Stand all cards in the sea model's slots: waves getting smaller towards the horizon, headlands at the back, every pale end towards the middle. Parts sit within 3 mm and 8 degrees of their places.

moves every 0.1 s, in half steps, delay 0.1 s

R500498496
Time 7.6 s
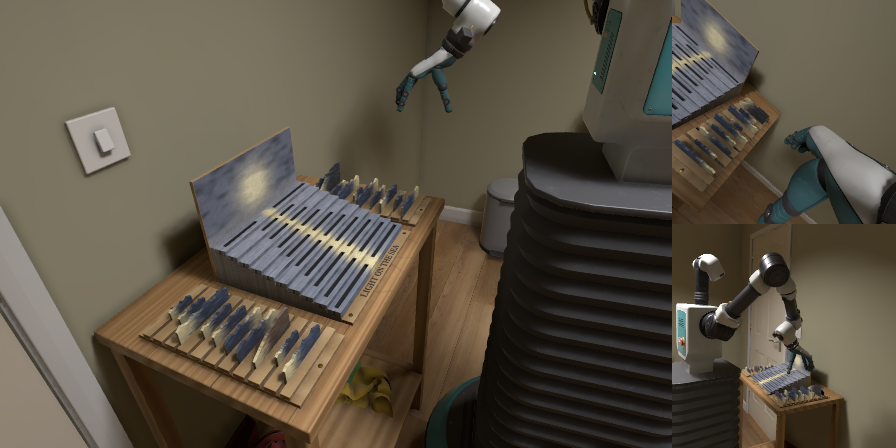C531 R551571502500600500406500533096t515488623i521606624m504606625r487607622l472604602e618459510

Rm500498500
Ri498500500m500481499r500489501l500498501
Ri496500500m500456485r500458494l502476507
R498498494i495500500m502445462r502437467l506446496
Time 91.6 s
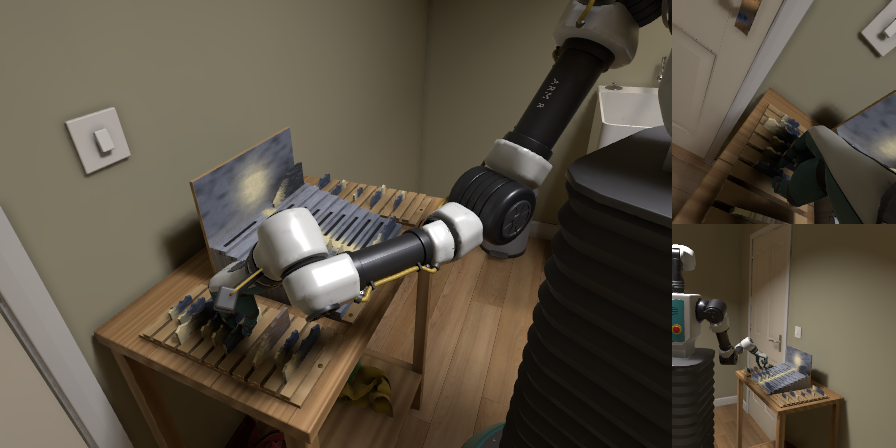C531 R456615368493600504415492552005t515532624i516561626m507544574r490540566l479539559e555575384

hold
Rt500505500i500494500
hold
Rt500505500i501494500
Rt500505500i501494500
Ri501495499
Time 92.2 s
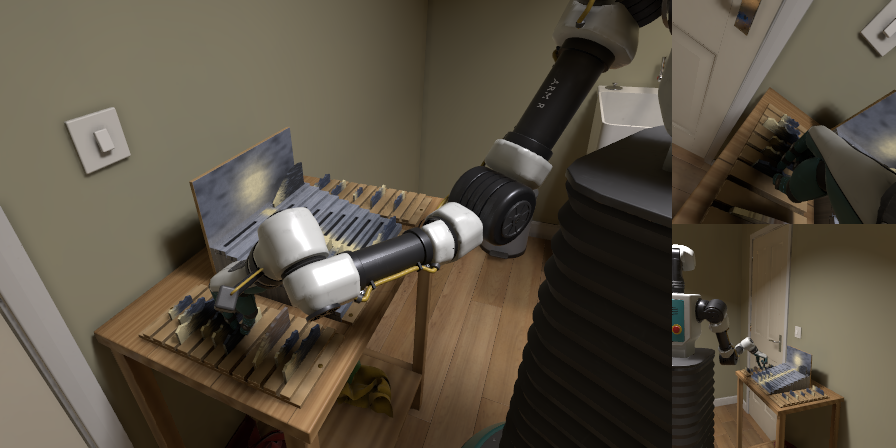C531 R456615368493600504415492552000t515537624i516556626m507544574r490540566l479539559e555575384

Rt500502499
Rt501506497i501493497m500500498r500500498l500500499
Rt501507497i501493497m500500497r500500497l500500497
R504494500t501509497i501492497m500500497
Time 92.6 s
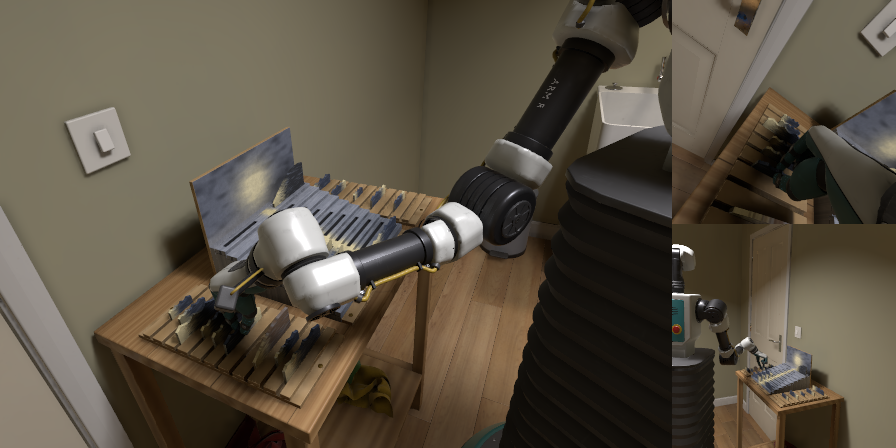C531 R456615368493600504415492552000t515537624i517554626m507544573r490540566l479539559e555575384

R504480500t501508498m500500497r500500497l501500498
R504464502m500500497r500500497l501501498
R513448515498500500500i501492498m500500497l501501498
R527444536498500498500m500500497r500500497l500500498
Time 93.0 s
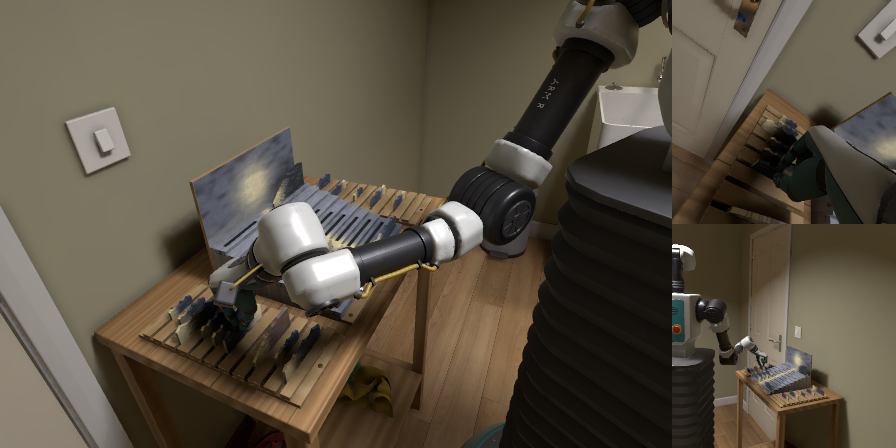C531 R456611368493600504415492552000t515538624i516554626m507544569r490540562l479540555e555576385

R543448563500504496500m500500497l500500498
R555452584504506494500
R560462601505506494500m500501498r500501498
R563470609508506495500l500501499
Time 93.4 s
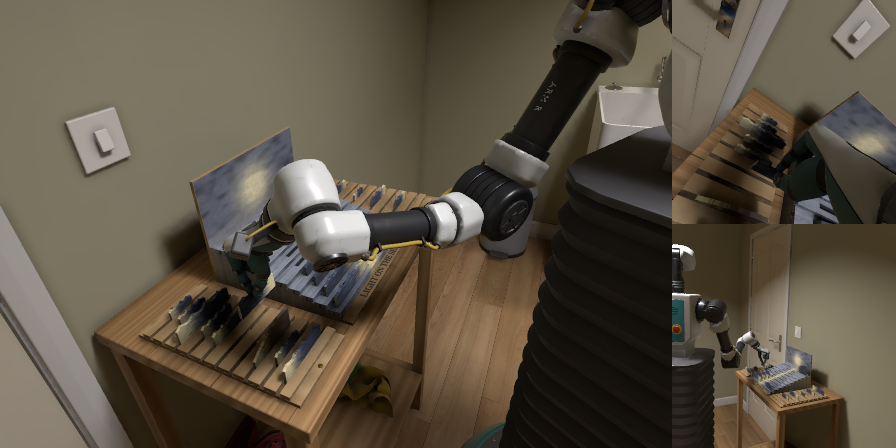C531 R464602381496600504416494554000t515538624i516553626m507544566r490540559l479540553e559580398

R564478617512504497500
R564480617512500499500
R554480600508494499500r500501499
R542482575504492500500
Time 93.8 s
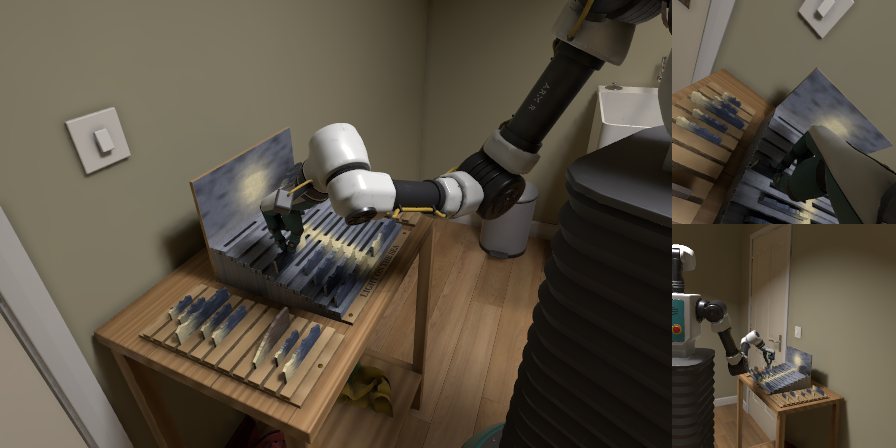C531 R475599401497599510417492555000t515538624i516553626m507545565r490541558l478541552e564581416

R523500540502492500500
R509516515
R502518498
hold
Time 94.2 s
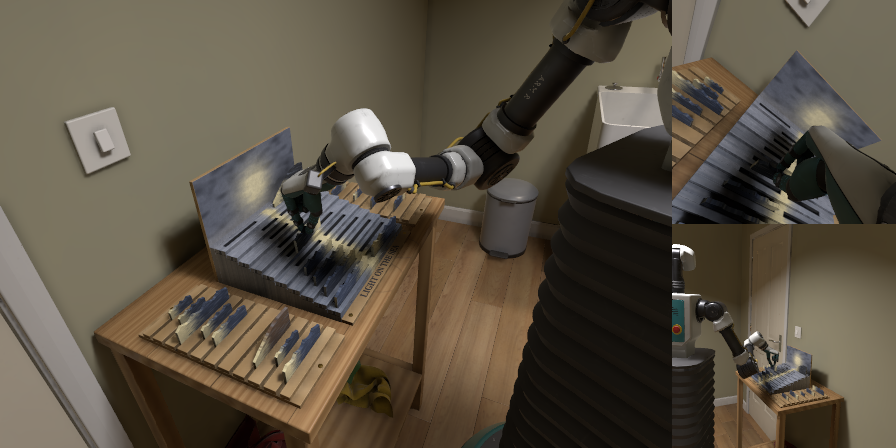C531 R480599412496599512414491551000t515538624i516553626m507545565r490542557l478541552e569578434

hold
hold
hold
hold
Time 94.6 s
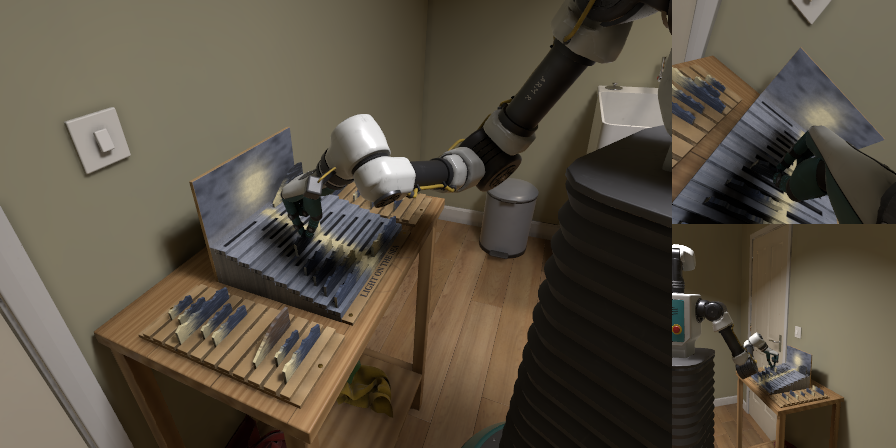C531 R480600412496599512414491551000t515538624i516553626m507545565r490542557l478541552e569578434

R500498498
R498498496
hold
hold
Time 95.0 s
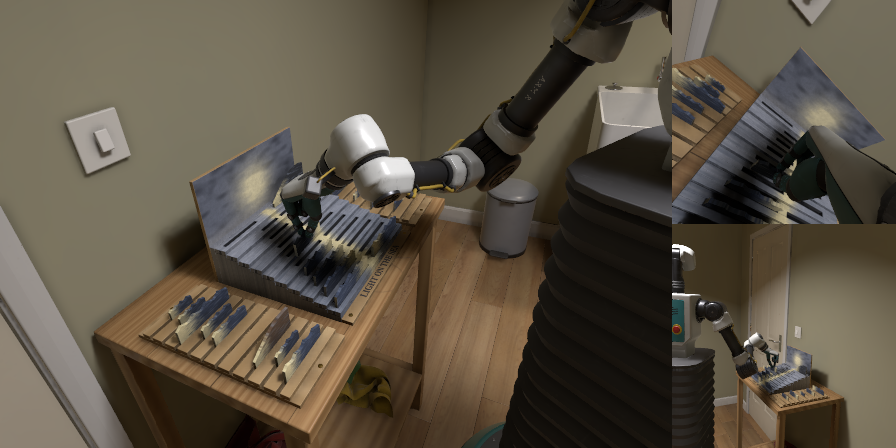C531 R480600412496599512414491551000t515538624i516553626m507545565r490542557l478541552e569578433

hold
R502506496506500500500
R501514492512500497500
R501516490
R502510494
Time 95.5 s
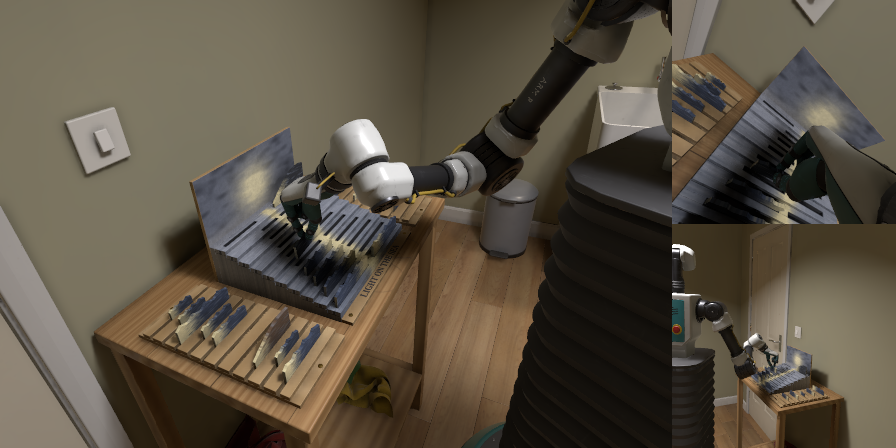C531 R480602411498599516414490550000t515538624i516553626m507545565r490542557l478541552e570581428

R502508498
R502508500
R502510500
R500508498
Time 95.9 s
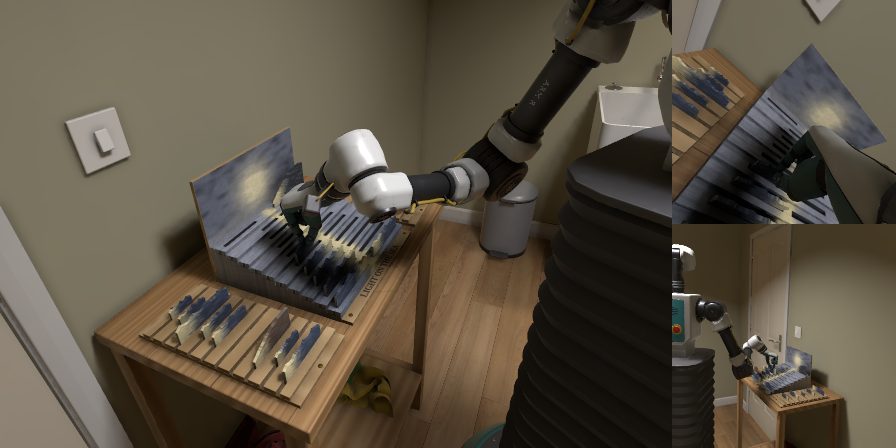C531 R480604411498599517414490550000t515538624i516553626m507545565r490542557l478541552e570581428

R500506494
R497502490498500500500
R500502494492500503500
R502502500487500507500
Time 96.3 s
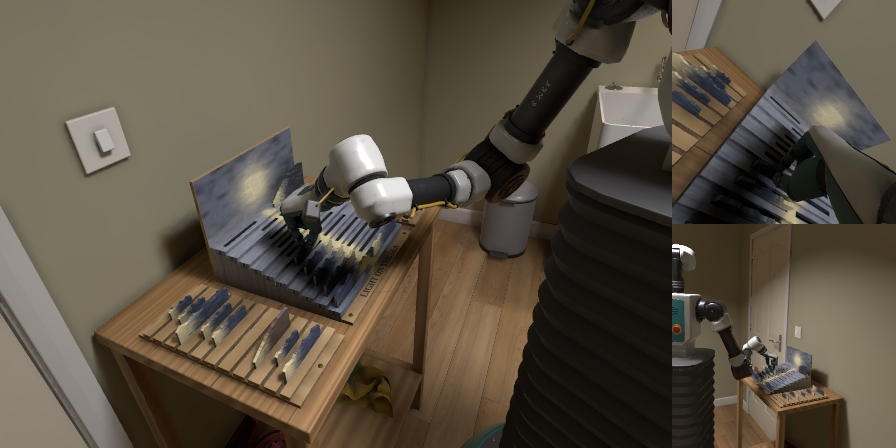C531 R479606410498599516414490550000t515538624i516553626m507545565r490542557l478541552e571581427

R504504506485500509500
R504502506485500507500
R504500504490500505500
hold
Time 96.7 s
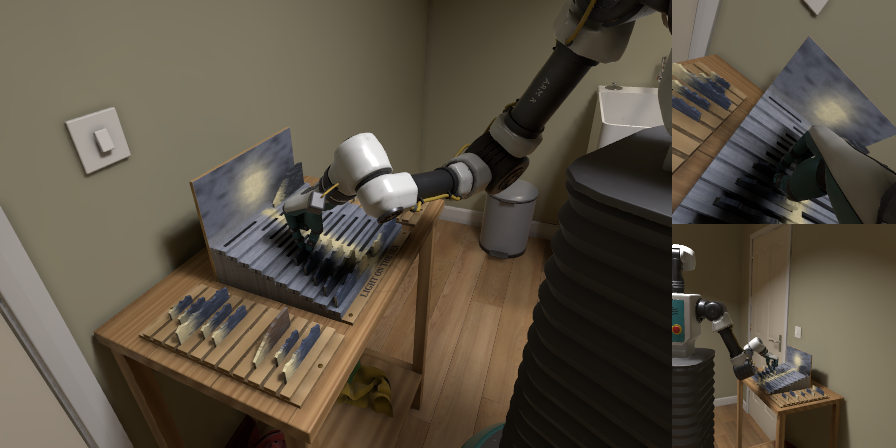C531 R480607411493600506415491551000t515538624i516554626m507545565r490542557l478541552e573579435

hold
hold
Rt501504499i501496499
Rt499500500i500499500
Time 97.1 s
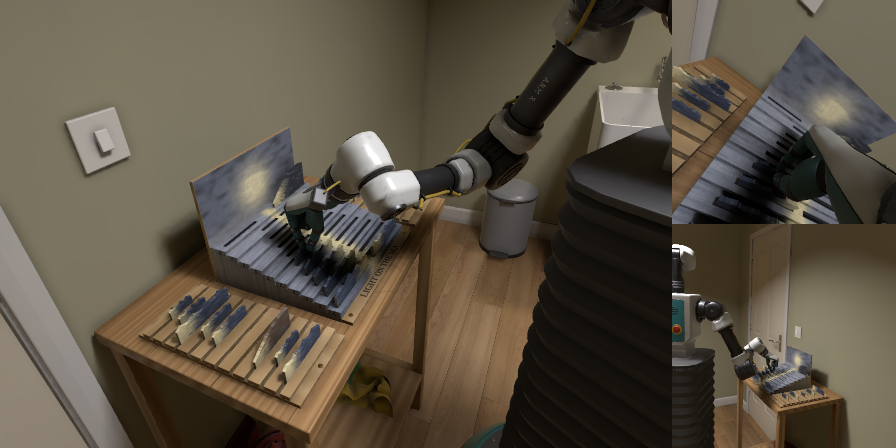C531 R480607411492600505415491551000t515538624i516554626m507545565r490542557l478541552e573579436

Rt500498500i500502500
Rt500496500i499504500
Rt501494500i499510500m500499502r500500502l500500502
Rt500494499i498513499m500499505l500500503
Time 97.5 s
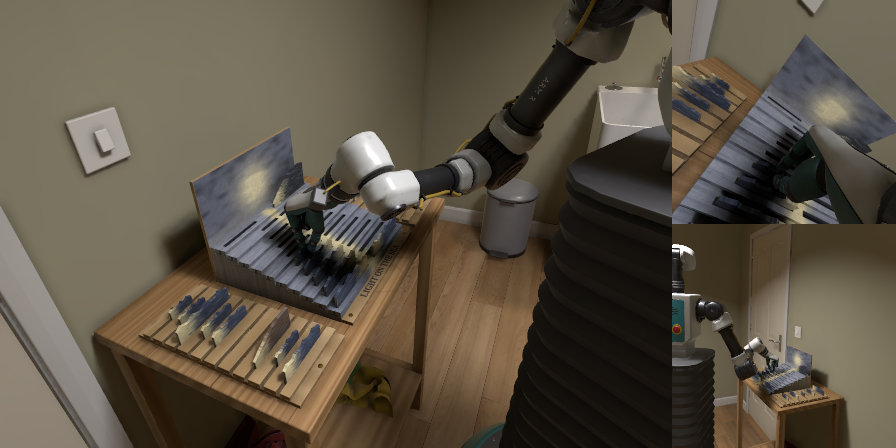C531 R480607411492600505415491551000t514534625i516554626m507545565r490542557l478541552e573579436

Rt500498500i499506498m500499507r500499506l501498505
Rt500501500i500500499r500500504
Rm500499504r499500503l500499502
R502496498m499500502r500500502l500500502
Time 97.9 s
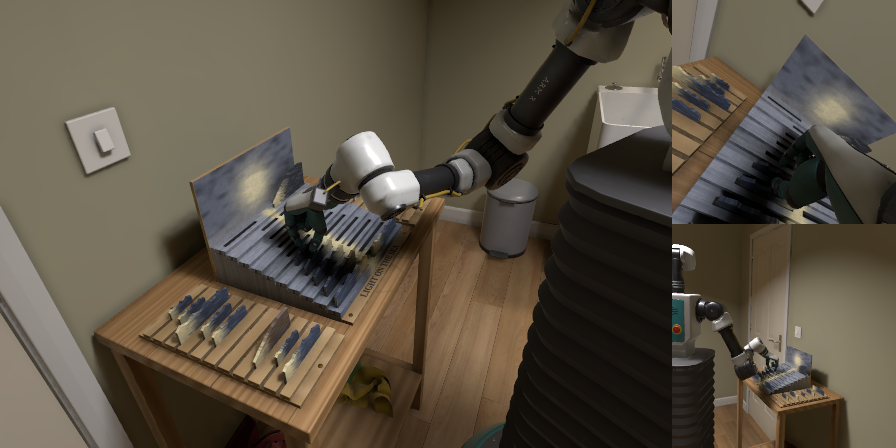C531 R480607411492600505415491551006t515532624i515562625m507544572r490541563l479539557e573579436

R502486498m499500502r500500502
R502470498
R487464487500502500500m500500501r500499501l500500501
R463468469500506500500r500499501
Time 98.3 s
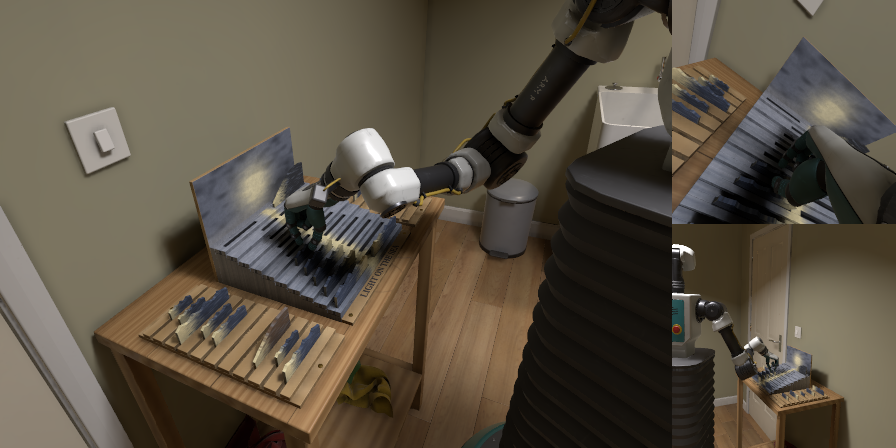C531 R480604411492600506415490552005t515532624i515561625m506543574r490541565l479540559e571578436

R434480447498508502500
R410492431496504504500r500500501
R399502422496500504500
R400508424496496504500
